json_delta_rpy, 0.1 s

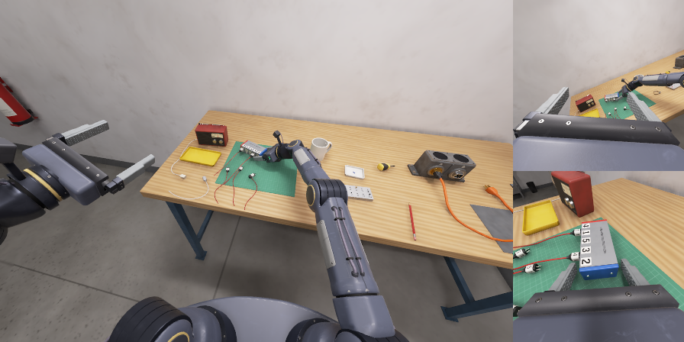R 798 48 20, 47 70 -53, 83 -56 0, 83. L 334 300 409, 93 -36 -7, -36 -85 -39, 110. Camera 54 9 635, 71 6 -70, 9 -100 0

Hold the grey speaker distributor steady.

{}
